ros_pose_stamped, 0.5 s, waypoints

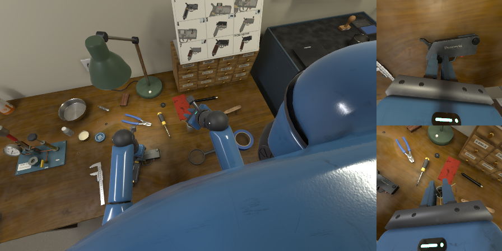R 434 -227 205, 69 8 -71, 37 -89 25, 19. L 419 59 54, 0 0 -100, -61 -80 0, 14. Base. Head -29 63. Camera 86 -31 872, 40 -22 -89, -48 -88 0
right_pose: {position: {x: 0.4342, y: -0.2272, z: 0.2052}, orientation: {x: 0.898, y: 0.226, z: 0.375, w: 0.047}}
right_gripper: {position: 0.0190}
left_pose: {position: {x: 0.4193, y: 0.0588, z: 0.0535}, orientation: {x: -0.947, y: 0.320, z: -0.001, w: 0.001}}
left_gripper: {position: 0.0144}
base: {forward: 0.0000, left: 0.0000, turn_left: 0.000}
head: {pan: -0.505, tilt: 1.098}

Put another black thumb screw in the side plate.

left_pose: {position: {x: 0.4185, y: 0.0593, z: 0.0490}, orientation: {x: -0.947, y: 0.320, z: -0.001, w: 0.001}}
left_gripper: {position: 0.0094}
base: {forward: 0.0000, left: -0.0001, turn_left: 0.000}
head: {pan: -0.504, tilt: 1.098}
